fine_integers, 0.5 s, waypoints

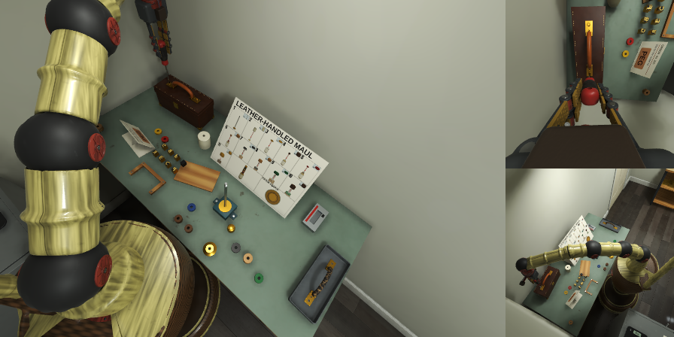R 827 180 296, 0 1 -100, -94 34 0, 31. Base. Camera 54 -276 886, 50 0 -87, 20 -97 12
82686,18040,29628,-17989,25737,85,3070,0,0,0

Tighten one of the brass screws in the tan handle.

82670,18210,30176,-9019,30135,90,2141,-2,-2,0
